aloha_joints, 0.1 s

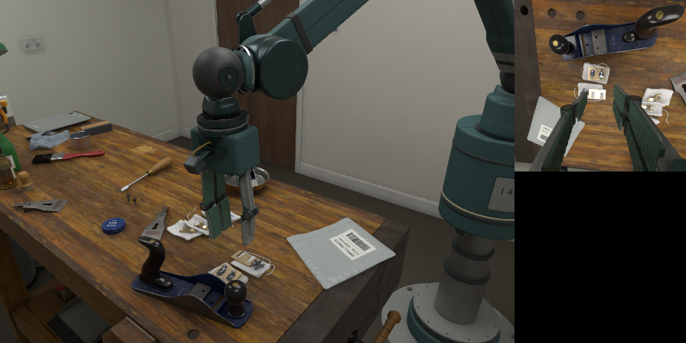R joints 54 46 121 2 91 155, 620 -800 87, 2 4 -100, -49 -87 -4, 58. Torso joints 191. Camera 1248 -684 526, -89 -9 -45, -10 100 -2
[0.946, 0.811, 2.104, 0.035, 1.593, 2.714, 0.36, 0.191]

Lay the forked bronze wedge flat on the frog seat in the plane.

[0.936, 0.846, 2.135, 0.040, 1.584, 2.750, 0.36, 0.191]
